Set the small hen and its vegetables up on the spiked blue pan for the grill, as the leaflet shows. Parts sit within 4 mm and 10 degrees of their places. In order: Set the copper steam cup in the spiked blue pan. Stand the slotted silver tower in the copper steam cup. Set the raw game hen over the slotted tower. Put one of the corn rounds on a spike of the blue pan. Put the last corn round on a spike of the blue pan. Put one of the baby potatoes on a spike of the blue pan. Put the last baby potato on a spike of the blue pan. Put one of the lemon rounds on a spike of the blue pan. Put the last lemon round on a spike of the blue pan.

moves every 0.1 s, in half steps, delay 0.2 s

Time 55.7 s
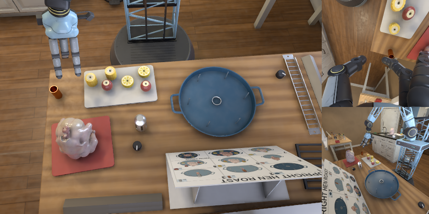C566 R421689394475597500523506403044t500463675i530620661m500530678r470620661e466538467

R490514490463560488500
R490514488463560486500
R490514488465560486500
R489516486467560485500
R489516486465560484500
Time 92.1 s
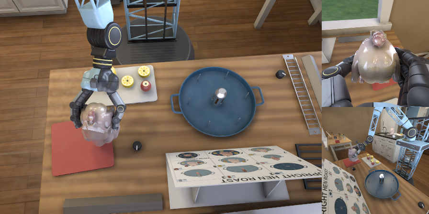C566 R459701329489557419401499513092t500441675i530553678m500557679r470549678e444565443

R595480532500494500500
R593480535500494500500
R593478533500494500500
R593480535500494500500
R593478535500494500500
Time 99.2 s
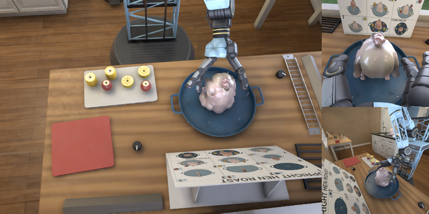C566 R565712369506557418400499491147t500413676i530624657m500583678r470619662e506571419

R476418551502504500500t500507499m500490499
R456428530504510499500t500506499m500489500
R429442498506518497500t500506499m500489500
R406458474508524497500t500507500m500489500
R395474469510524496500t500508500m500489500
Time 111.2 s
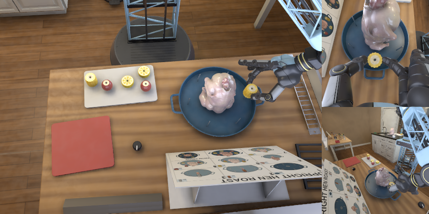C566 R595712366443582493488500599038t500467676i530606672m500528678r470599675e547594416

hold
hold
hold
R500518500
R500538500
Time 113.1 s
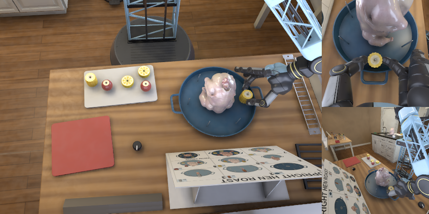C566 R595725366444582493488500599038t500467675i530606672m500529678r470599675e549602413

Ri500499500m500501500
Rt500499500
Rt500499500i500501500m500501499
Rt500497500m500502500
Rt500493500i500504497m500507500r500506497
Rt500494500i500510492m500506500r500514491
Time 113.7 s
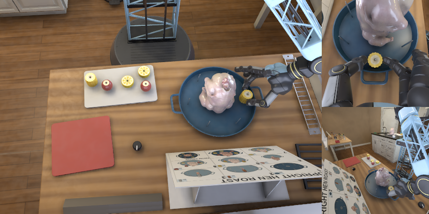C566 R595725366444582493488500599042t500465675i530606671m500531678r470599675e549602413

Rt500497500i500512491r500514491
Rr500512491
Ri500508494r500513490
Ri500511491r500511491
hold
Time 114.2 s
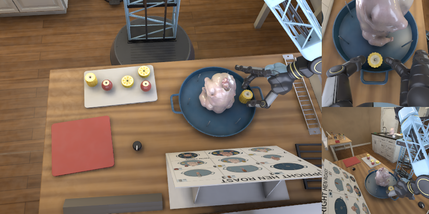C566 R595725366444582493488500599053t500460675i530614666m500537678r470613666e549602413

hold
R500476500t500498500m500502500
R498450498r500501499
R492426489498494500500m500502500
R484414478496486503500
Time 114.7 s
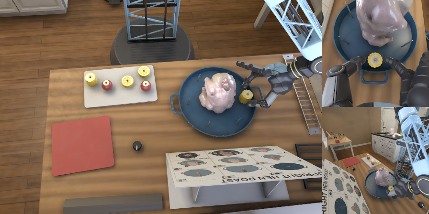C566 R595724366443582493488500599054t500460675i530624658m500537678r470624657e549601413

R476404466497478505500
R468402457497472505500
R459404452495472505500
R448410456495474505500
R429426466495474505500
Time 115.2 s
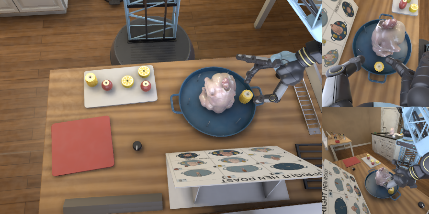C566 R590700359444581482472502596057t500459675i530625657m500539678r470625657e542585419

R407444478495474505500
R393466490495468505500
R386484499493464505500
R384500508493460505500
R384508512493460505500
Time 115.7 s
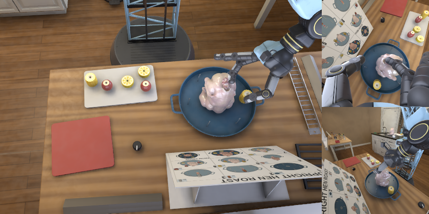C566 R569683351447577464448504585057t500459675i530625657m500539678r470625657e525565427

R385514516495464505500
R385518518495468505500
R385520518497472505500e439466537
R383520518497474505500e439474533
R383520516497474505500e438478531
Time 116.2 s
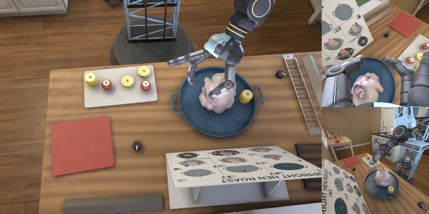C566 R539685353460571442421506561057t500459675i530625657m500539678r470625657e506549441

R387520515494474503500
R389520515494474503500
R393518514496476503500
R401516515497478505500
R409516514497478505500
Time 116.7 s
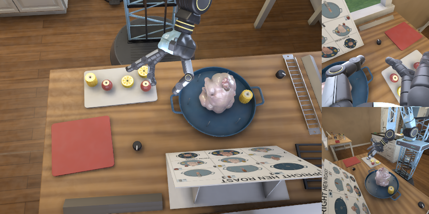C566 R508691357473568431408504540057t500459675i530625657m500539678r470625657e489544449

R415516511496478503500
R419514510494478503500
R425514511494478503500e406518520
R429512510494476503500
R431512512496476503500
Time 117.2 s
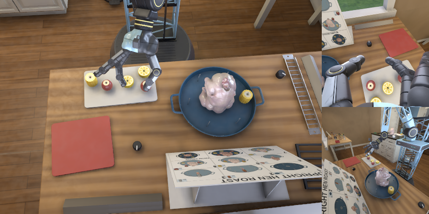C566 R486695361485565426402502522057t500459675i530625657m500539678r470625657e468545453

R435512511494474503500
R439514511494474503500
R433516514494476503500
R426518519496480503500
R421522524496482503500
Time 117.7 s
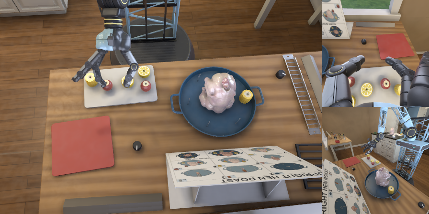C566 R466699364501562421400499497057t500459675i530625657m500539678r470625657e444551461

R423528534496482501500
R432532542496480501500
R441534547496478503500
R457534544494474503500
R469536544494472503500
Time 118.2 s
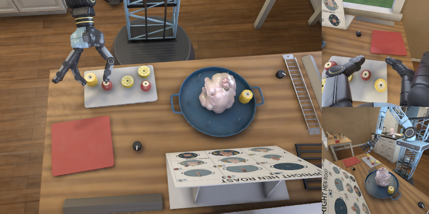C566 R447706372514560421402496479057t500459675i530625657m500539678r470625657e418562477

R477534543494474503500
R485534531496484503500
R495536517
R499524506500498500500
hold
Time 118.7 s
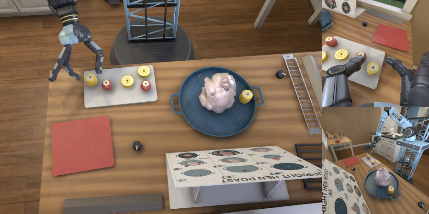C566 R438715383529557423409491459057t500459675i530625657m500539678r470625657e398578495

hold
hold
hold
hold
hold
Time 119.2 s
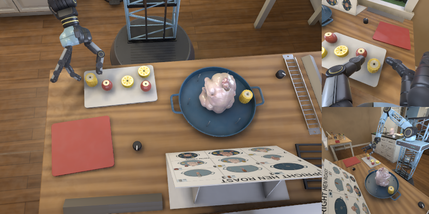C566 R438718384530557423409491459057t500459675i530625657m500539678r470625657e396581495

R500502502
R499504506
R497506509
R499510506
R500512502
R500512500
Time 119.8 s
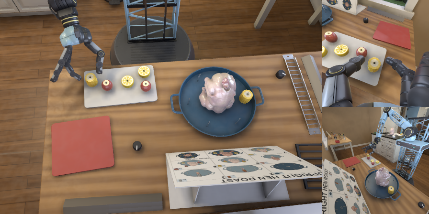C566 R438719385530557423409491459057t500459675i530625657m500539678r470625657e396581495

R500512500
R500512500
R500512500
R500510500
R500510500
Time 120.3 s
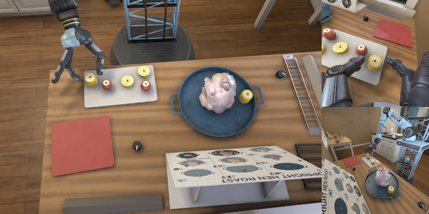C566 R438722385530557423409491459057t500459675i530625657m500539678r470625657e394584494

R502512500
hold
R500504502
hold
hold
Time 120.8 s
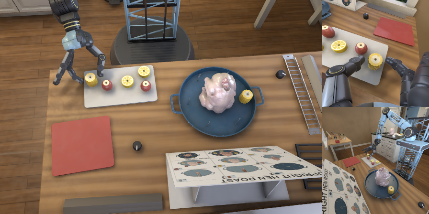C566 R438725385530557423409491459057t500459675i530625657m500539678r470625657e393586493

hold
Rt500503501m500496500
Rt500504501m500495500
Rt500504500m500495500
Rt500505500m500495500
Rt500505500m500495500
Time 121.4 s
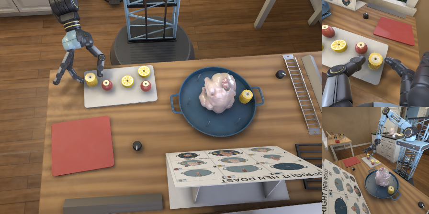C566 R438725385530557423409491459052t500461676i530625657m500536678r470625657e393586493

Rt500505500m500495500
Rt500505500m500495500
Rt500501500m500499500
Rt500503499i500499500m500496499r500499501
Rt500505498i500496503m500491497r500495505
Rt500508498i500493506m500487496r500493506
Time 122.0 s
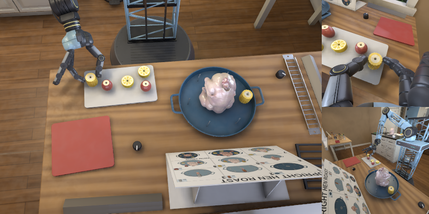C566 R438725385530557423409491459041t500466676i530625657m500531678r470625657e393586493

Ri500492506r500493506
Ri500492506r500492506
Rt500508498i500492506r500492506
Ri500492505r500492506
Ri500492505r500492505
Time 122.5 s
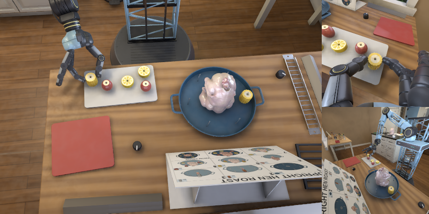C566 R438725385530557423409491459039t500467676i530615664m500529678r470617663e393586493

Ri500492505r500492505
R500484500i500492505r500493504
R502462500i500492505r500493504
R520444497500496500500i500493504r500494503
R547432490500488500500
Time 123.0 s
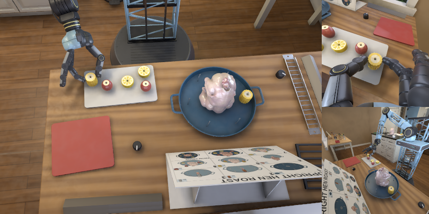C566 R438724385530557423409491459039t500467676i530604672m500529678r470605672e394585493

R571432486500482500500r500496502
R584438483500480500500
R594450480500480498500i500499500r500496501
R601464474500478498500
R605476472500476500500
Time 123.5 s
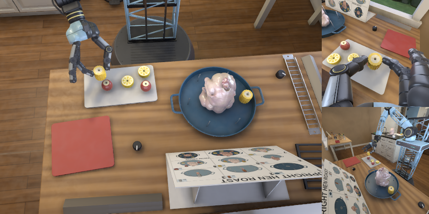C566 R452707383537557427414491449039t500467676i530597676m500529678r470598675e401574496

R606486467500474500500i500498501r500499500
R606496465500472498500
R604502466500472498500
R604504466498472500500
R608504465498472500500
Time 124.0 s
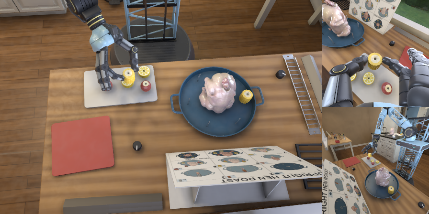C566 R480702375553557438428492431039t500467676i530595676m500529678r470594676e403576484

R606506465500474500500
R604504466500476500500e564492402
R606502466500476500500e569492407
R606500467500476500500e574492412
R600504470500478500500e575496418
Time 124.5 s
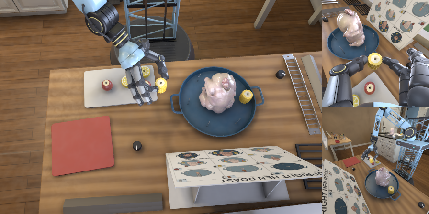C566 R508703366567557452447491416039t500467676i530595677m500529678r470594676e412579460

R595512473500480500500e570506423
R568524480500486500500e544522440
R529534491500494500500e508534464
R502526500e487530486
R496512503e487518496
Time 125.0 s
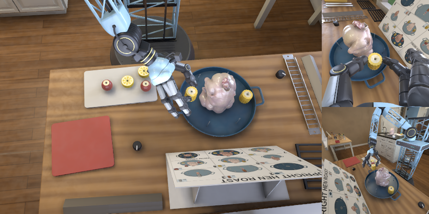C566 R534706359575557466465492407039t500467676i530595677m500529678r470594676e430580439

Re494506501
hold
hold
hold
hold
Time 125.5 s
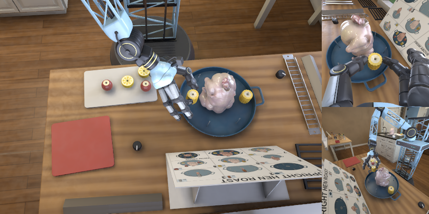C566 R535710359575557467465491407039t500467676i530595677m500529678r470594676e429584437

hold
R497500505
R495502509
R496502511
R495502509
R499506504
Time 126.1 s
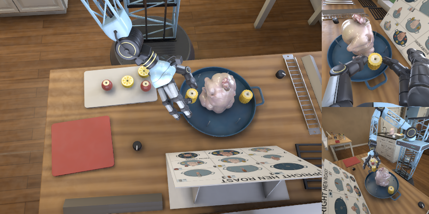C566 R534710360575557466465491407039t500467676i530595677m500529678r470594676e428584438

R500510502
R500512500
R500512500
R500510500
R500510500
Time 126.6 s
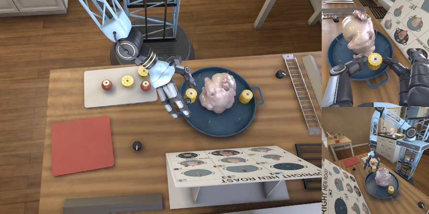C566 R533712361575557466465491407039t500467676i530595677m500529678r470594676e426586438

R500510500
hold
R500502500
hold
hold
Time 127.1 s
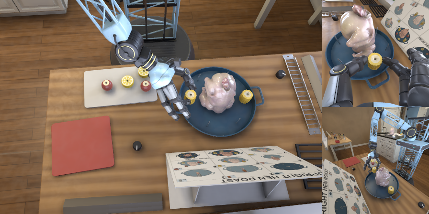C566 R533715361575557467465491407039t500467676i530595677m500529678r470594676e425589437

R500518500e487526494
R500538500e478548490
R500546500e478554488
R500540500e482548489
R500530502e484538493
R500522500e489528496
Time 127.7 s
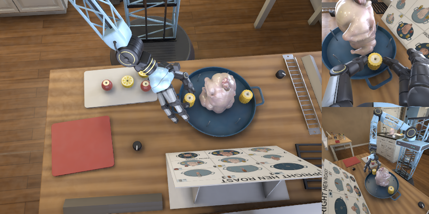C566 R533722361575557467465492407039t500467676i530595677m500529678r470594676e422597435

R500512500e492514499
Re500504498
R500502500
hold
R500500500
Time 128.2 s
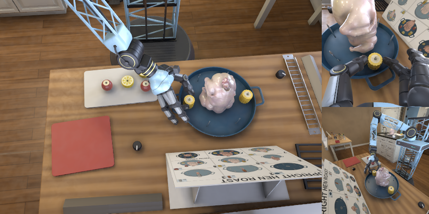C566 R534726361575557467465491407039t500467675i530595677m500529678r470594676e419603433

hold
hold
hold
R500500500
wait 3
Rm500489498
Rt500503499m500495499
Rt500499500m500499500
Rm500500499
Rt500499500m500501500
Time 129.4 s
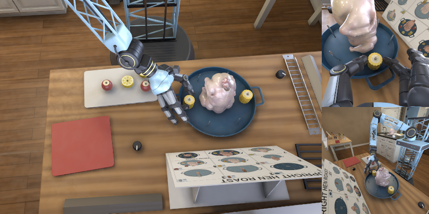C566 R533726361575557467465491407039t500467675i530595677m500530678r470594676e420602433

Rt500499500
Rt500498500i500504498m500502500r500504498
Rt500495500i500507497m500506500r500507497
Ri500517491r500515492
Ri500520488m500504500r500521488
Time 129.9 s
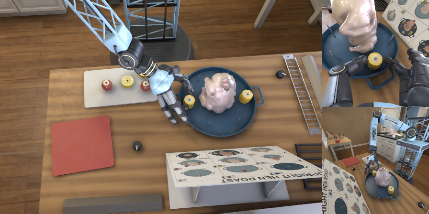C566 R533726361575557467465491407044t500465676i530596676m500532678r470596675e420602433

Ri500518487r500519488
Ri500513490r500515490
Ri500508493r500508493
Ri500509492r500505496
Ri500505496r500503497
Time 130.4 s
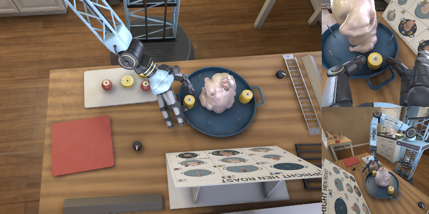C566 R534726361575557467465491407053t500461675i530618663m500537678r470621661e420602433

Ri500504496m500501500
R500486500t500497500i500502498m500503500
R500466500
R489442506r500503497
R472424513498502498500r500503497e504424546
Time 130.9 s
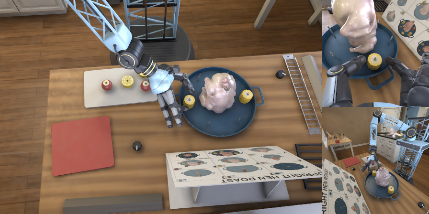C566 R533724360575557466465492407055t500460675i530624657m500538678r470620661e420601434

R453426522498508498500r500503497e481436566
R440444529500514500500r500503497e468448575
R451468525505516503500r500503497e472464562
R474488517507514507500r500503497
R487498508508512509500
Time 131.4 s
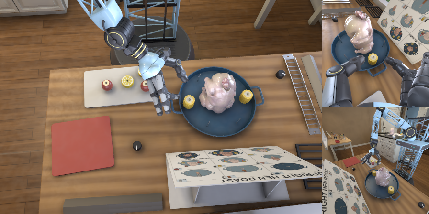C566 R523707365572557460458491410058t500458675i530625657m500539678r470617663e419584447

R491500508508512509500r500505496
R494504515510512508500e442550528
R490502514510512510500
R482502513513520514500r500505496e646356477
R482502515516528522500r500504496e690330473
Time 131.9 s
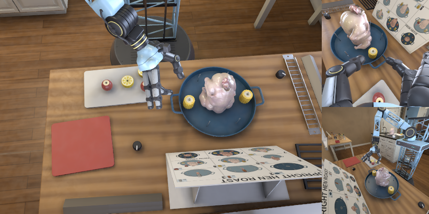C566 R519708369563566458448495415058t500458675i530625657m500539678r470620662e411586455

R464504516521538529500e708340482
R448504519526544532500r500504496e712358492
R448506517528546536500e712382496
R444506516529546540500e711406498
R435508513531546541500e712426496
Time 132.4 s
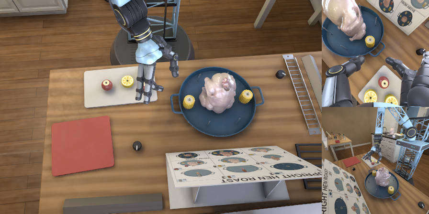C566 R512710373541581457431497428058t500458675i530625657m500540678r470621661e443558451

R433506512534548543500e712446492
R433506510534548545500e669466489
R430506506534550545500e578492484
R433512501528542542500r500505496e472524477
R438522494e371562472
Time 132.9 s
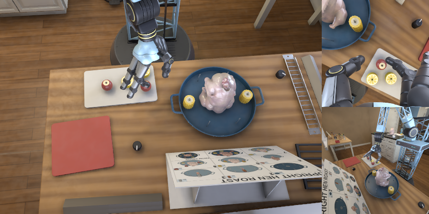C566 R502713376512594468416493446058t500458675i530625657m500540678r470621660e475546449

R451520486506520521500r500503497e293598477
R469510483e241638490
Re204686504
Re226694513
hold
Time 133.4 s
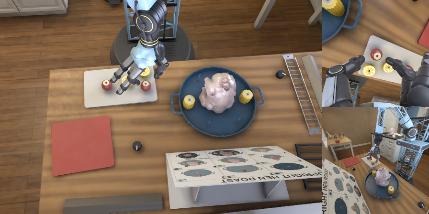C566 R495719379494598481411486456058t500458675i530625657m500540678r470625657e457556444

hold
hold
hold
hold
hold
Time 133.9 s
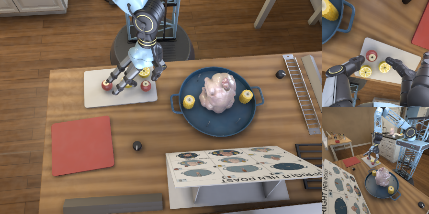C566 R492717376492597477410483459058t500458675i530625657m500540678r470625657e423580446

hold
R500502502
hold
hold
hold
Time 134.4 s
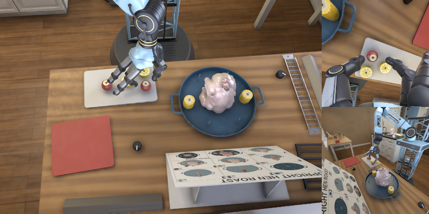C566 R493717377492597477410483459058t500458675i530625657m500540678r470625657e423580446

hold
R500502500
R502508500
R502512500
R502512500
R500510502
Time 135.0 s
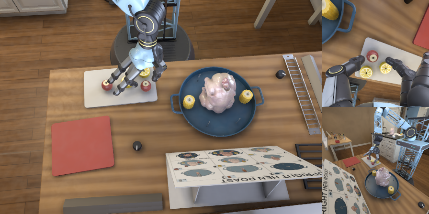C566 R493719377492597477410483459058t500458675i530625657m500540678r470625657e423580445

R500510502
R500512500
R502512500
R502512502
R502510502e497512494
